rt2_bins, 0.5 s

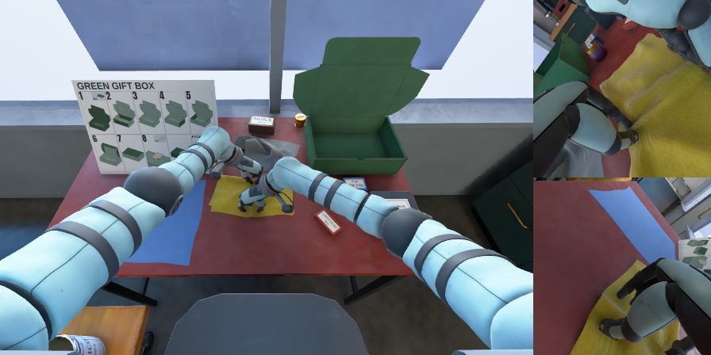R 432 45 813, 0 2 -100, -1 100 2, 19, tips 13 17 104, 13 62 105, 5 36 62. L 538 42 812, 0 -3 -100, 0 100 -3, 0, tips 13 -31 103, 13 -48 105, 6 -37 59. Base. Head 0 52. Camera 87 0 1464, 58 0 -81, 0 -100 0

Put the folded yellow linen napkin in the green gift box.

0 128 128 128 128 128 128 233 128 134 128 129 120 127 128 128 128 128 128 128 128 128 128 255 129 123 127 129 133 127 127 128 128 128 128 128 128 128
